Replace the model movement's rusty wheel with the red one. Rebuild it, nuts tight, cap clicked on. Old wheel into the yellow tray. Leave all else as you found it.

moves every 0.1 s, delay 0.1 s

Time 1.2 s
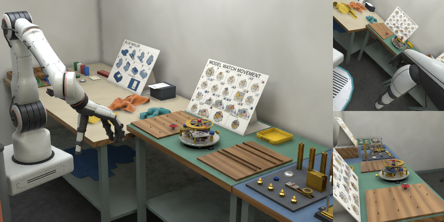C520 R435678662501600500569499572136t521485675i530648677m506649678r482650673l460647646e359579713

hold
R500497500
R500490500e500491500
R500482501e500482500
R500476501e500478501
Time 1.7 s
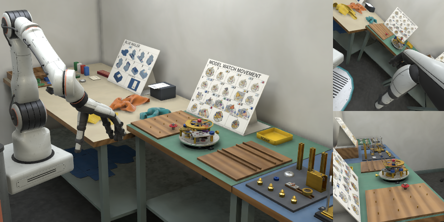C520 R435673662501600500569499572136t521485675i530648677m506649678r482650673l460647646e359575713

R500476501e499479501
R500478500e500480500
R500485500e501480498
R500493501e501487498
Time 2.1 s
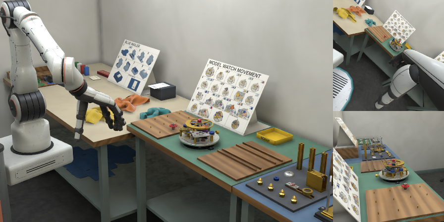C520 R435664662501600500569499572136t521485675i530648677m506649678r482650673l460647646e359566713

hold
hold
hold
hold
hold
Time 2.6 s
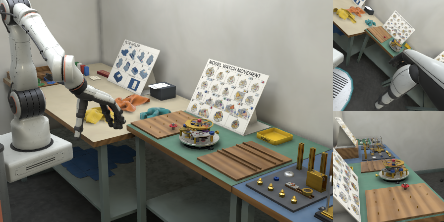C520 R435664662501600500569499572136t521485675i530648677m506649678r482650673l460647646e359565713

B499497504
B498493512
B496488521
B495483530
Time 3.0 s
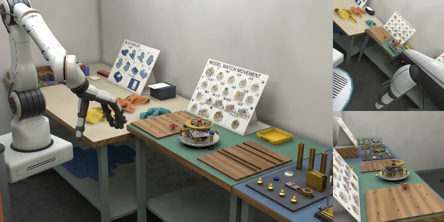C520 R438664662501600500567499575136t521484675i530648677m506649678r482650673l460647646e360565710

B494478538
B493474545
R501500500 B492469553
B491466559
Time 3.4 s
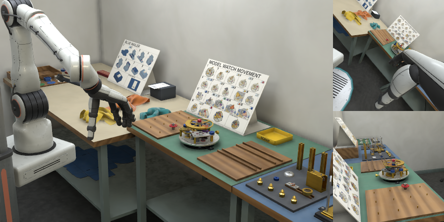C520 R448664664501600500556499583136t521484675i530648677m506649678r482650673l460647646e364565702

B490462566
B489459570
B489457574
B489455578
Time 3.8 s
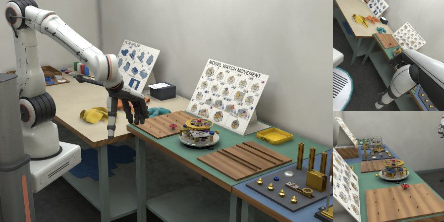C520 R463664670501600501537499593136t521484675i530648677m506649678r482650673l460647646e373565689

B489454579
B489452581
B489453581
B489453581
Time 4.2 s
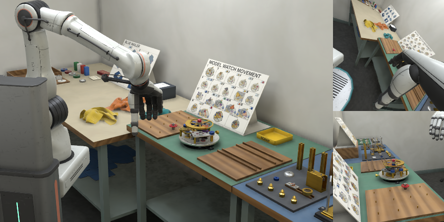C520 R479664681500600501514499599136t521484675i530648677m506649678r482650673l460647646e387565677

B488453580
B489456576
B489458574
B490460569
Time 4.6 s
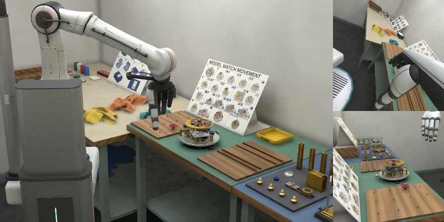C520 R491664694500600501490499599136t521484675i530648677m506649678r482650673l460647646e402565669

B490462565
B491466558
B492471551
B494475544
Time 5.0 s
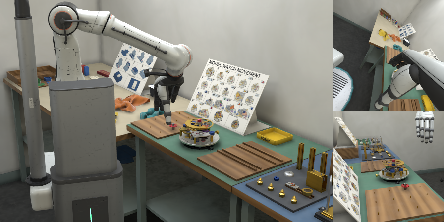C520 R498664706500600501472499596136t521484675i530648677m506649678r482650673l460647646e415565666

B495479536
B495484528
B496489520
B498494511
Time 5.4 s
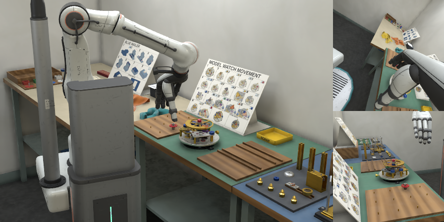C520 R500664713500600501464499593136t521484675i530648677m506649678r482650673l460647646e422565665

hold
hold
hold
hold
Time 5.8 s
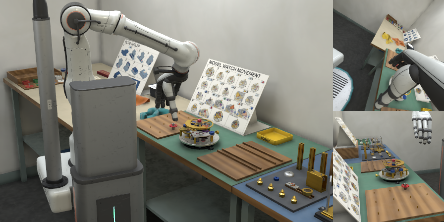C520 R500664713500600501463499593136t521484675i530648677m506649678r482650673l460647646e422565665

hold
Ri499500500m500493500r500499500
Ri496500500m500459494r500474501l501492504
Ri493500500m501424465r501432485l504456509
Ri493500499m503427439r503412443l509416484
Rm504458438r503439428l509419444
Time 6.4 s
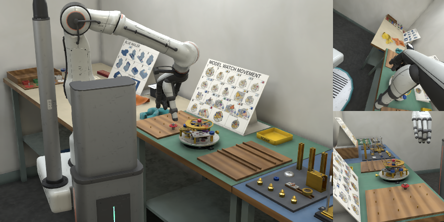C520 R500664713500600501463499593112t521484675i525648677m505587658r483599667l462618655e422565665

Rm503487462r502476445l506458435
Rm500497486l501493460
Rm500499496r501500496l500502484
R499499500t500502500i500499500r501501493l501500493
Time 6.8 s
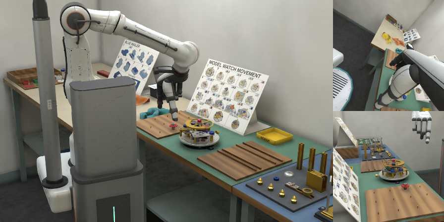C520 R500664713500600501463499593097t521484675i522643678m509562607r485556600l469555590e422565665

R500491501t500507501i500494500
R501483502500501500500t500512501i500491500
R507487509499507500500t500516501i500492499
R514498516498513499500t500514500i500491499
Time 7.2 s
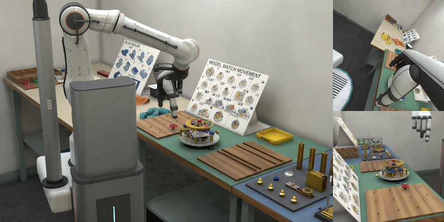C520 R501660714500600501465499594083t522494676i522634679m509562606r486557594l470555584e421565665

R519507521498517499500t500513500i500489500
R520511523498519499500t499512500i499488500
R521513524498520499500t500512500i500488500
R521513524498520498500t500511500i500489497
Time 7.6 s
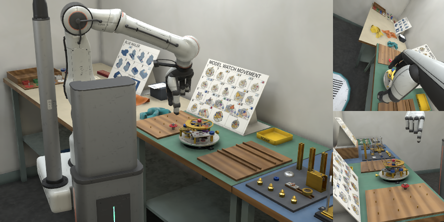C520 R509663723499600496490504599059t521511677i521621678m509562606r486557594l470555584e425565665

R520513523499520498500t500510496i500488489
R520513523499520498500t500509491i501488481
R521513524499520498500t501510483i502489482
R522513524498520498500i502490489
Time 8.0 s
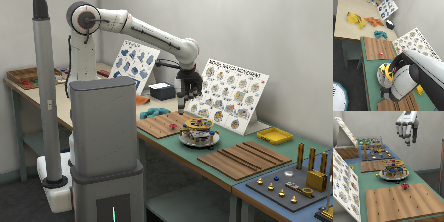C520 R519669733496600492520509598036t522525670i522603663m509562606r486557594l470555584e431565668

R522513524498520498500i502490497
R521513524499520498500t501506494i501494500
R521513524499520499500t502511495i501495500
R521513523499519499500i500496500
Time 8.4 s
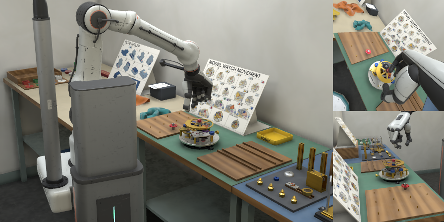C520 R528675743493599489549513586024t523532657i525593657m509562606r486557594l470555584e440566673

R521513522499518499500t501508499
R518513520499516499500t500502500
R511516513500511499500t500501500
R505518506500505498500t500502500
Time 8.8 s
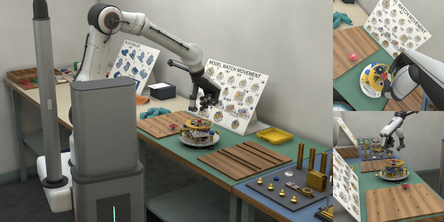C520 R537681752488599489569516571013t524542655i525590657m509562606r486557594l470555584e448568680

R501512501500502498500t500500499i500498499
R499504500t500504498i501494497m500500497r500500497l500501498
Rt500501500i500499500m500501500r499500500l500500501
Ri500501501m500500501l500500501
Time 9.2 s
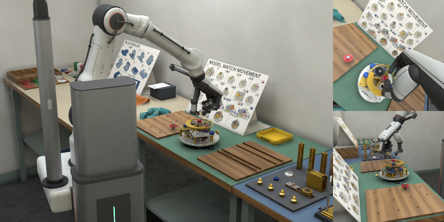C520 R538685752489599489571515569009t524544654i525587655m509562604r486557592l470556583e449569681

hold
Ri500501500
hold
R498499500
hold
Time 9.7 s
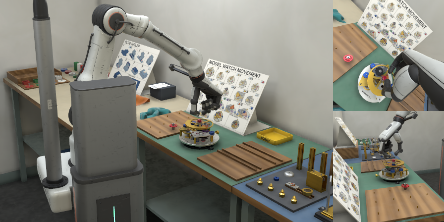C520 R537685752489599490571515569011t524544655i525590657m509562606r485557594l469555585e449569681

hold
hold
R498507500
R497514500
R497518500
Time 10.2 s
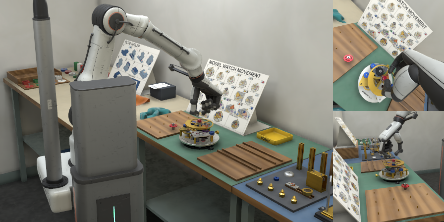C520 R537687753489599489571515569011t524544655i525590657m509562606r485557594l469555585e450569681

R499515500
R499509500
hold
hold
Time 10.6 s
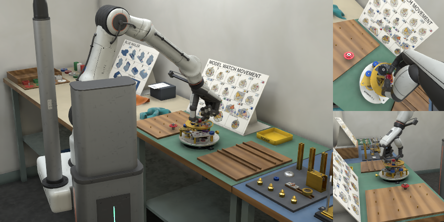C520 R537693753489599489571515569011t524544655i525590657m509562606r485557594l469555585e452570683

hold
Rt500503500i500497500
Rt500505500i500495500
Rt500505500
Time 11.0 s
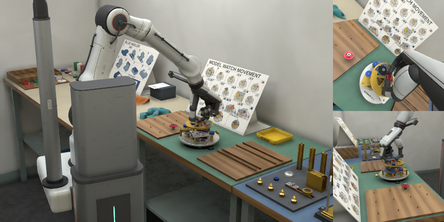C520 R537693753489599489571515569008t524546655i525588657m509561606r485557594l469555585e451570683

Rt500499500i501495500
Ri501495500
Ri501495500
Rt500505498i500496498m500500499l501500499
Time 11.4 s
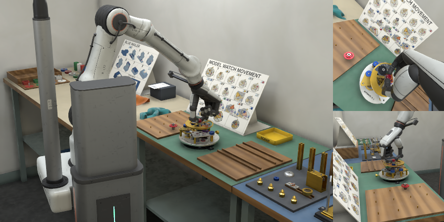C520 R537693753490599490571515569006t524545655i526583657m509561606r485557594l469555585e451570683

R499500499t501516493i502487492m500500496r500501496l501501497
Rt503525488i504478486m500499495r500500496l501501496
Rt504526487i506475484m500500495r500500496
Rt503526487i505473483m500500495r500500496l501501496
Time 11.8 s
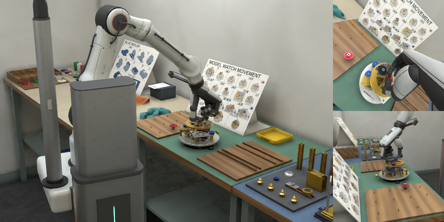C520 R537693752490599490571515569002t525549653i526583657m509561601r486557590l470557581e451570682

Ri505473482m500500495r500500496
Rt503525488m500500496r500501496l501501497
Rm500500496r500501496l500501497
Rm500500496r500501496l500501497
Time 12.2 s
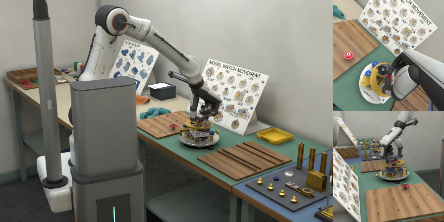C520 R537693752490599490571514569002t525549653i526583658m509561595r486558585l470558577e451570682

Rm500500496r500501496l500501497
hold
Rm500502498r500501497l500501497
R499499500
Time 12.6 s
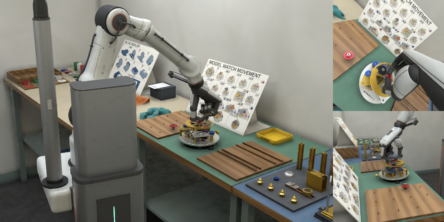C520 R537693752490599490571514569002t525549653i525583658m509562591r486559581l469559574e451570682

R499498500t502525488m500502498r499502498
hold
R499497501
hold
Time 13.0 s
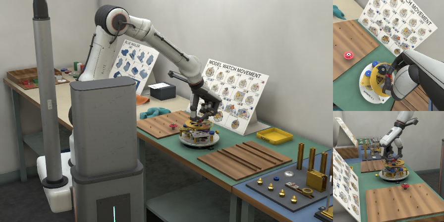C520 R537692752490599490571514569002t525550654i525583658m509564589r485560580l469560572e451570682

R499497500
R499497500
R499497500
hold
R499496500
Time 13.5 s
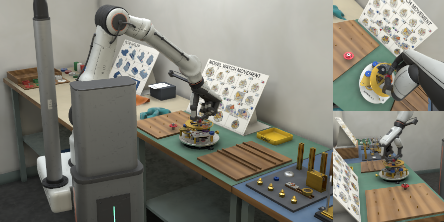C520 R537692753489599489571515569002t525550655i526581657m509564589r485560580l469560572e451570682

R499492500
R499488500
R499488500
R499491500
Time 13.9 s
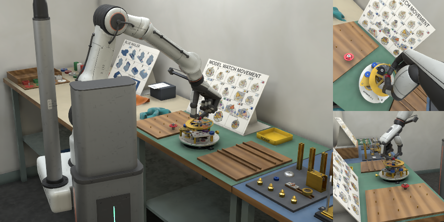C520 R537688753490599490571515569001t525550655i526581657m509564589r485560580l469560572e449569681

R499494499
hold
hold
R499500500
R500498500
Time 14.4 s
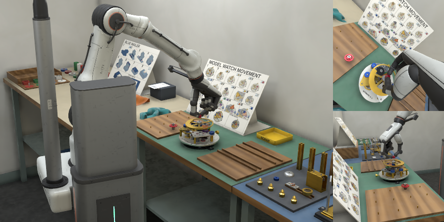C520 R537687752490599490571515569001t525550655i526581657m509564589r485560580l469560572e449569681

R501491500500501500500
R504485499500503500500
R512490498500509500500
R519499496500514500500
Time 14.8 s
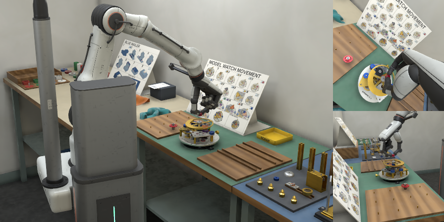C520 R538683752489599490574515566002t525550655i526581657m509564589r485560580l469560572e449569680

R524505496499517500500
R526507496499518500500
R527508496499519500500
R527508495499519499500
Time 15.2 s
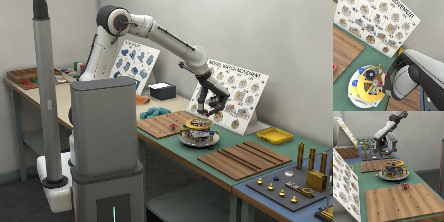C520 R549685751485599493588516544001t525550655i526581657m509564589r485560580l469560572e455571685

R527507495499519499500
R527508496499519499500
R527508496499519499500
R526508495498519499500
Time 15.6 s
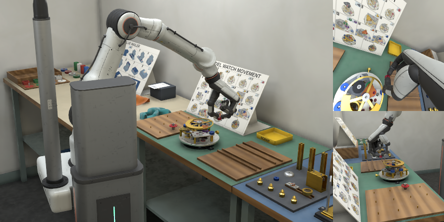C520 R561689749483598497597518517001t525550655i526581657m509564589r485560580l469560572e464576690

R526508495498519499500
R526509495499519499500
R526509495499519499500
R526510495499519500500
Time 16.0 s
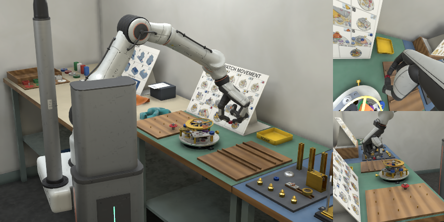C520 R573693747482598501598518488001t525550655i526581657m509564589r485560580l469560572e473583695

R526510496499519500500
R527510495499519500500
R526509495499519499500t502525485r500501499
R525510495499518499500
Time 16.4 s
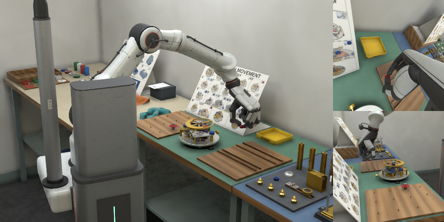C520 R585698745481598506589519460001t525550655i526581657m509564589r485560580l469560572e483593700

R520517496500515500500
R514526497500510500500
R507529499499505499500
R502526500
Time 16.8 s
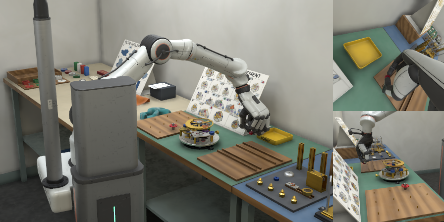C520 R593707743482598509579520443001t525550655i526581657m509564589r486561579l469560572e491603703

R498519501500500499500
R498513500
R499506500
hold
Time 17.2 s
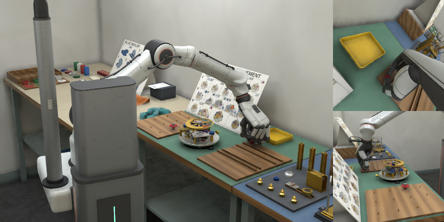C520 R593715743483598508579519442001t525550655i526581657m509564589r486561579l469560572e492605704

hold
Rt501513493i503487492
Rt500499500i500499500
Ri500501500
